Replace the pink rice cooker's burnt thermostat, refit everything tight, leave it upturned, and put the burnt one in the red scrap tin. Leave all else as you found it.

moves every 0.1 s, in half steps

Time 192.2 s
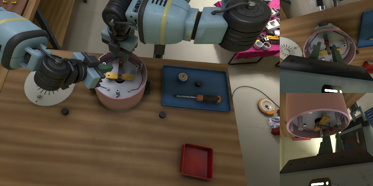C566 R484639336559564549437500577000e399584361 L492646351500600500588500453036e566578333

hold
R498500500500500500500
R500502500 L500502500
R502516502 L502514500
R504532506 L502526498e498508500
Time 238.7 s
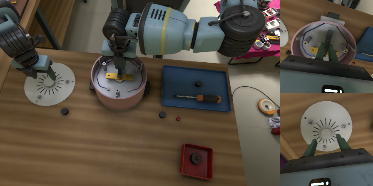C566 R416668339500600500600500494064e376587399 L492653346501600501600499495015e567583332

L500510500
L500510500
L500508500
L500506500
hold
hold
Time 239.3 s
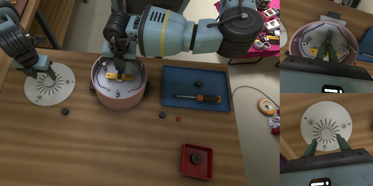C566 R416668339500600500600500494064e376587399 L492655346500600501600500495015e567584332

hold
L500502500498498500519
hold
L500500500500500500500
L500500500
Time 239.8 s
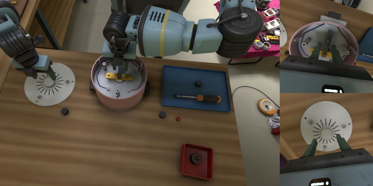C566 R416668339500600500600500494064e376587399 L492655346500600500600500496034e567584332

L500492500
L500476500
L506458498500502500500e508470500
L512448493500502500503
L527452480500506500500
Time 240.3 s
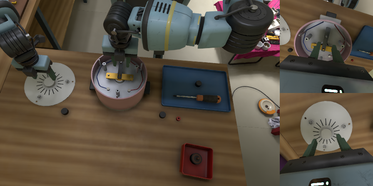C566 R416668339500600500600500494064e376587399 L494645344500600500600500494037e569579332

L548472467500510500500
L569488454500514500500
L585496443500516500500
L590500438500518500500e592498502
L592502438500520500500e589496509
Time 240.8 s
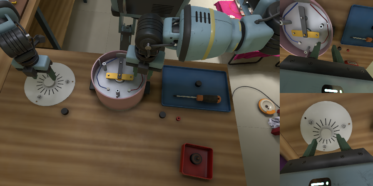C566 R416668339500600500600500494064e376587399 L515643330500600500598500479037e589577331

L592500438500520498500
L592498436500518498500
L590502438500518500500
L587506441500518500500
L581514445500516500500e555506521
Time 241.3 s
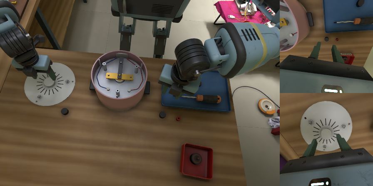C566 R416668339500600500600500494064e376587400 L540644313500600501593500462037e611579336

L571526452500514498500
L556542461500512498500
L544558469500510500500
L533570478498506500500
L519582487498504500500
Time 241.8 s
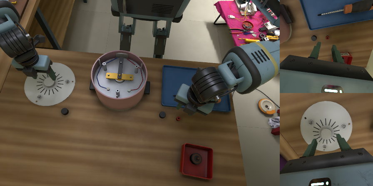C566 R416668339500600500600500494064e376587399 L553659304500600500589500454037e619586340

L510576493e494532496
L502556496
L498532498
L500512500
hold
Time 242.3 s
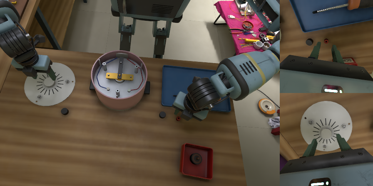C566 R416668339500600500600500494064e376587400 L554670304500600500588500453037e618592339

hold
hold
L498512500
L498524498
L500538498
L500544500
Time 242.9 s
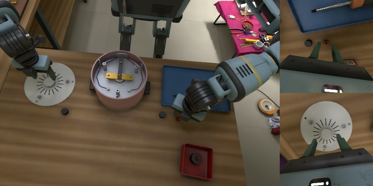C566 R416668339500600500600500494064e376588400 L554674304500600500588500453037e617594339

L500540500
L500530500
L500516500
hold
hold
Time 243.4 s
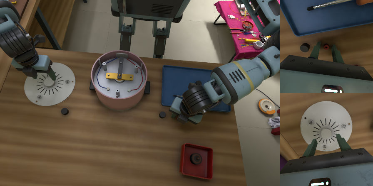C566 R416668339500600500600500494064e376588400 L553681304500600500589500453037e616598339

L500498500500500498463
hold
L500500500500500500500
hold
L500500500
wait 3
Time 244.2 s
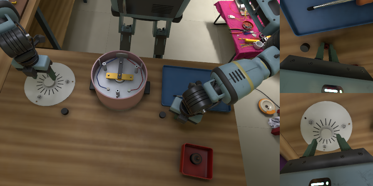C566 R416668339500600500600500494064e376588400 L554681304500600500589500453016e616598339

L500484500
L500464500
L500436500e508460500
L500412500
L498398502
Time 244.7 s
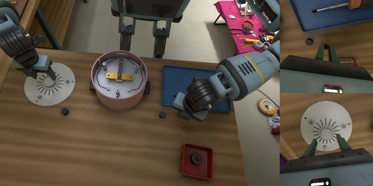C566 R416668339500600500600500494064e376587400 L553667303500600500589500453016e618590339

L494402506
L483412513
L471428522e490460497
L458446533e479466491
L445462543e471476488
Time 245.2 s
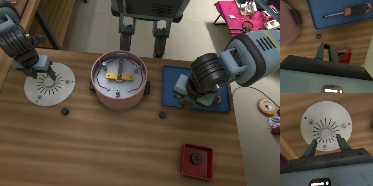C566 R416668339500600500600500494064e376587399 L547645308500600500589500454016e617579339

L431480554e457490483
L419488559e447490481
L416500565e439494480
L414502567e431496480
L414500567e425498483
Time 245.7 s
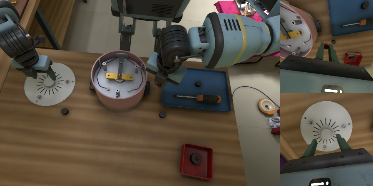C566 R416668339500600500600500494064e376587399 L526642325501600500589499454016e602577333

L414498567e417500485
L414500567e415500489
L414500565e412498495
L418500563e412496501
L424504561
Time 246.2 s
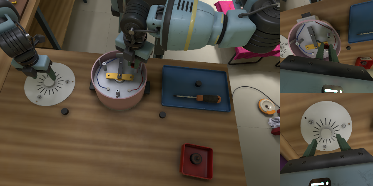C566 R416668339500600500600500494064e376587399 L502642343501600500589499454016e577576331

L441514546
L462524530
L481530515
L492530504
L498518500
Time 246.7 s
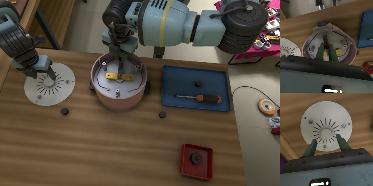C566 R416668339500600500600500494064e376587399 L493648351501600500589499453016e566580332

L500506500
hold
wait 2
L500504500
L502508500
L502510498
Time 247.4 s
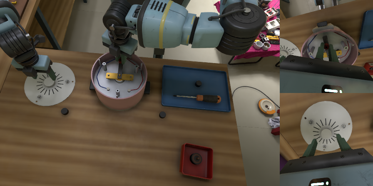C566 R416668339500600500600500494064e376587399 L493650351501600500589500453016e566581332

L500512498
L500512500
L500510500
hold
L500500500
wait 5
L500504500
L500510500
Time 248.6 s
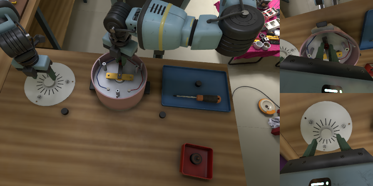C566 R416668339500600500600500494064e376587399 L493652351500600500589500453016e566583332

L500516500
L500520500
L500524500
L502528500
hold
hold
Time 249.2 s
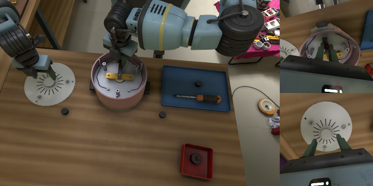C566 R416668339500600500600500494064e376587399 L493653351500600500589500454016e566583332

hold
L502518500
L500512500
L500504500
L500498500
L500496500
hold
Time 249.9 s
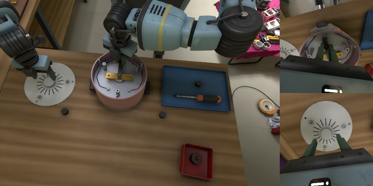C566 R416668339500600500600500494064e376587399 L493653351500600500589500454016e566583332

hold
hold
L500500500
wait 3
L500500500500500500520
hold
hold
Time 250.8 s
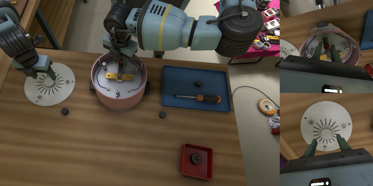C566 R416668339500600500600500494064e376587399 L493653351500600500589500454035e566583332

hold
L500500500
R500510500 L500484500
R500522502 L500464500
R500536502 L502458500
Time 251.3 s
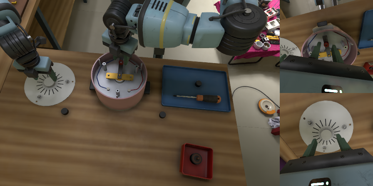C566 R416671339500600500600500494064e376588399 L493648351500600500589500454036e566581332

R500546502 L502458500
R500542500 L500474502
R500532500 L498490500
R500518502
hold
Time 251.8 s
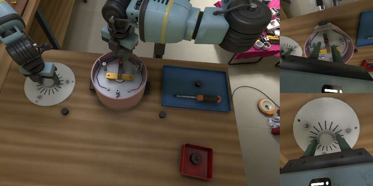C566 R416680339500600500600500494064e377590396 L493643351500600500589500454036e567578332

R500500500
R500500500500500500468
hold
hold
hold
hold
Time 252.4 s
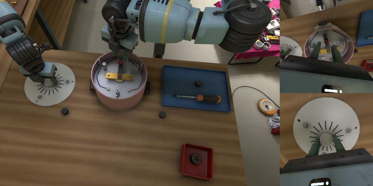C566 R416680339500600500600500494043e377591396 L493643351500600500589500454036e567578332

hold
R500486500 L516500497500490500510
R500466500 L536500492500478500500
R502436498 L563500482500460500500
R502410500 L585500475500444500500e586488495
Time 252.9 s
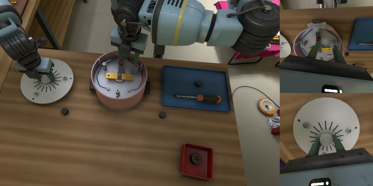C566 R416670339500600499600500494043e376589399 L503643348501600500597500475046e575578331

R502398500 L598500472500436500500e600486500
R504400500 L602500472500432500500e605490508
R516408499500498500500 L604500470500430500500
R528422498500496500500 L604498470500432500500
R546440499502494500500 L604500472500432500500
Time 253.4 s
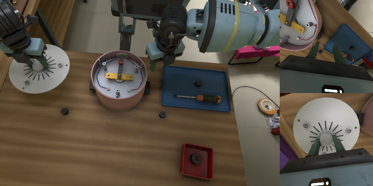C566 R420645339500600499600500496043e375583402 L531643340500600500592500539046e605576334

R562456498502492500500e512478459 L602500472500432498500
R580472497500490500500e519476445 L602500472500432498500
R592486496500488500500e526480432 L604500470500432500500
R600494496500486500500e535482422 L604500470500432500500
R606500496500484500500e543486415 L602502472500432500500
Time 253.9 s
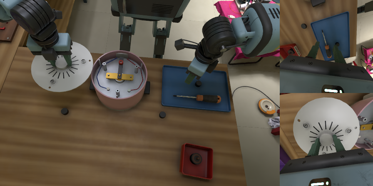C566 R445639338499600500600501508043e382578385 L560643332500600500548500588046e632577348

R606500496500484498500e553486415 L593510474500438500500
R606500498500486498500e563486414 L583524477500446500500
R608498495500486500500e567488416 L561544480500460498500
R606502498500486500500e575492419 L541564487500472498500
R604500496500486498500e582494427 L524578493500486500500
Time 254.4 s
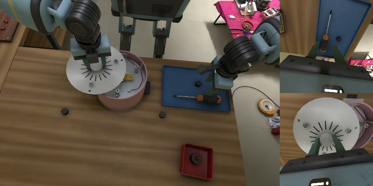C566 R474640337499600500598501522043e399574362 L578655327501600501510499600046e645582359

R600500496500486498500e584496435 L510586497500494500500
R582504497500488500500e573496449 L502568498
R558510498500492500500 L500544500
R532516500500496498500 L498520500
R514522499
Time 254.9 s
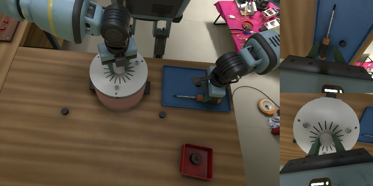C566 R491643337500600500596500529043e416575349 L578668327501600501508499600046e644589358

R502516500500498500500
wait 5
R500498500
hold
hold
hold
R500500500
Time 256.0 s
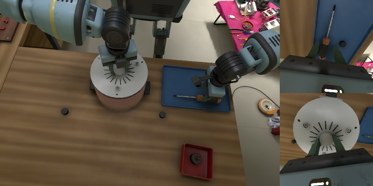C566 R491644336500600500595500530043e417576349 L578668327501600500508500600046e644589358

R500504502
R500508502
R500508500
R500508500
R500508500
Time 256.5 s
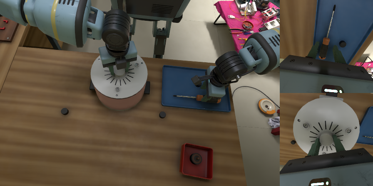C566 R491646337500600500595500530043e417577349 L578668327501600500508500600046e644589358

R500508500
R500506500
R500506500
hold
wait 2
R498502500500500500521
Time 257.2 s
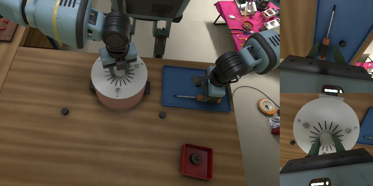C566 R491647337500600500595500530043e417578349 L578668327501600500508500600046e644589358

hold
R500502500
hold
R500490500 L500506500
R500472500 L500518498
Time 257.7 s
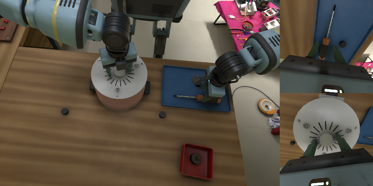C566 R491647337500600500595500530064e417578349 L578668327500600500508500600046e644589358

R500458500 L500532498
R500452500 L500544500e492514492
R500464500 L500546500e492512492
R500484500 L500536498
L500524500
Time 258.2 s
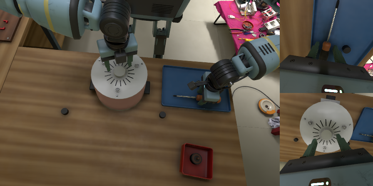C566 R491637337500600500595500530064e416573350 L578679327501600501508499600046e642593356

L500510500
hold
hold
L500500500500500500466
hold
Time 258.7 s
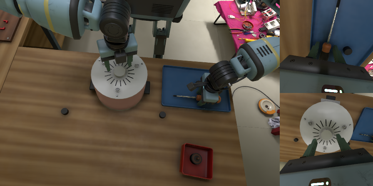C566 R491638337500600500595500530064e416573350 L578680327501600500508500600037e642594356

hold
hold
hold
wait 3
R502492498500508496492 L500484500
R504484496502520492500 L500464500
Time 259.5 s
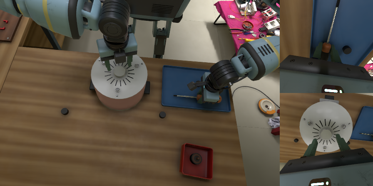C566 R491636336502600500597498526056e416573350 L578677326500600500508500600026e642593357

R504470494505538486500 L496442500498506502500
R505458490507554480500e471488520 L490430501498514502500
R505450488507562478500e467484524 L478436499496528506500
R507446486509564475500e469488524 L468452498497544510500
R507446486515566475500e469492524 L462462498495552512500
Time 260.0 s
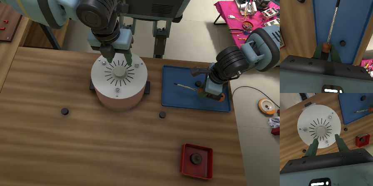C566 R493624333523597500593478472056e408570355 L573662326494600498534504594026e644587358

R507446486517566475500e471492524 L460468498493554512500
R507444486519564475500e477492521 L458468499493556512500
R507446486523564475500e475496522 L460470500495556512500
R507446486526562474500e481494519 L460468498495556514500
R507444486528560474500e481494519 L460466498493556514500
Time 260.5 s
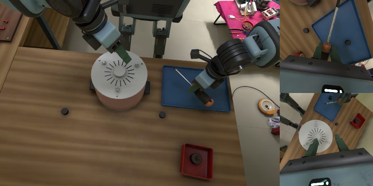C566 R495609329546589500552473419056e401568361 L561653326480598499576516563026e642584356

R505446486532558474500e483492519 L460468500491554513500
R505444486534558474500e483492519 L460468500489554513500
R505444488535554476500 L460468498485554513500
R507452488533548478500 L460470498483554513500
R505464490523536483500 L460466498481552515500e494490494
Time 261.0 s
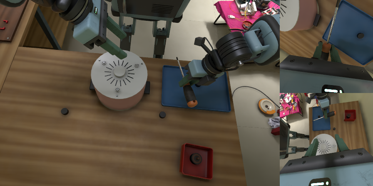C566 R497594326564577497501495400056e397566366 L550644326467595499594532514026e640583354

R502478494515522489500 L460468498479552515500
R500490498508510496500 L460468500479552513500
L460468500479552513500
L460466498479552513500
R500500500 L460466498479552513500
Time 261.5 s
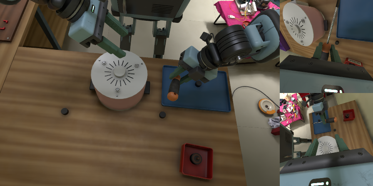C566 R497592325566575497494501400056e396566367 L539635325455589500582542461026e637582351

L460468500477550513500
L460468498473548516500e487496491
L460466498471546516500
L462466498467546514500
L462468498467544514500
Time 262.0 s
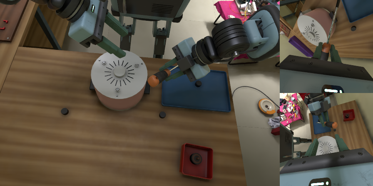C566 R497592325566575497494500400056e396566367 L528626325443582500549534420026e633582348

L460466498467544514500
L460466498467544514500
L460468500467544516500
L462468500467544516500
L466470500469540514500e485502489
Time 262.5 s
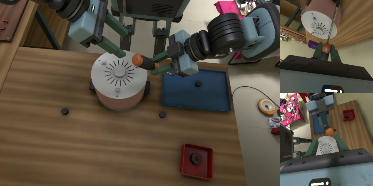C566 R497592325566575497494500400056e396566367 L517617325432573502507509401026e629585345

L474476500477530509500
L484486501486518505500
L492494500494508502500
L498498500
hold
L502500500500500500500
hold
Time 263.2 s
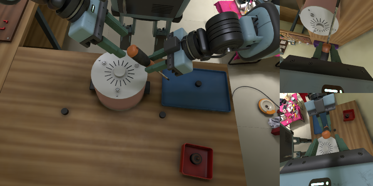C566 R497592325566575497494500400056e396566367 L514614325429571504494500400026e626585343

R502502500
R510512499
R522524499498502498500
R532536498
R538544500500500500500
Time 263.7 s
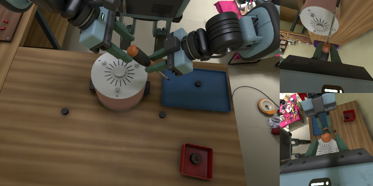C566 R502598325567574495494500400056e398567365 L514615325430571504495500400026e626585343

R542546497
R542544497
R534538498
R526530498e517502485
R514518499
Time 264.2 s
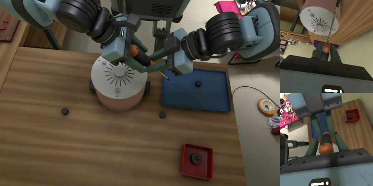C566 R511609324567574496494500400056e405569358 L514615325430571504495500400026e626585343

hold
hold
R498500500500500500460
R500500500500500500460
R500500500500500500460
R500500500500500500464
